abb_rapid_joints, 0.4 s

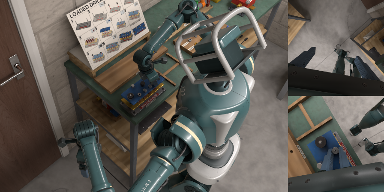R joints 100 27 -111 112 -81 91 21, 350 -136 105, -16 -32 -94, -88 47 -1, 17. L joints 133 95 -122 129 -86 100 -121, 303 383 185, 0 0 -100, 39 -92 0, 110. Torso joints 438. Base. Camera -129 747 1286, 31 -52 -79, -83 -56 4
T_ROB_R: MoveAbsJ [99.7,26.6,-110.8,112.4,-80.9,91.1,20.7], vmax, fine, tool0;
T_ROB_R: g_MoveTo 16.6;
T_ROB_L: MoveAbsJ [133.0,94.5,-122.4,129.2,-85.9,100.1,-120.9], vmax, fine, tool0;
T_ROB_L: g_MoveTo 110.0;
Set_torso [437.5];
Set_base [0.0,0.0,0.0];

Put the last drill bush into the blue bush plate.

T_ROB_R: MoveAbsJ [99.2,25.8,-110.8,111.9,-80.6,91.0,20.9], vmax, fine, tool0;
T_ROB_R: g_MoveTo 9.0;
T_ROB_L: MoveAbsJ [133.0,94.6,-122.4,129.1,-85.9,100.1,-121.0], vmax, fine, tool0;
Set_base [-0.1,-0.1,0.0];
